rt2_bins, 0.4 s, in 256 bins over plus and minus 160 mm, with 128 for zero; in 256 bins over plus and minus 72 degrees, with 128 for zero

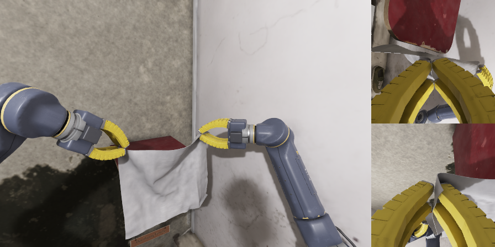R 727 -123 1350, 46 88 -8, -4 -7 -100, 0. L 615 128 1345, 64 -51 -57, 45 -36 82, 0. Camera 113 -9 1536, 97 -9 -24, -9 -100 0

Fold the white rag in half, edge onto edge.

0 179 149 100 122 132 121 255 177 149 101 128 128 129 255
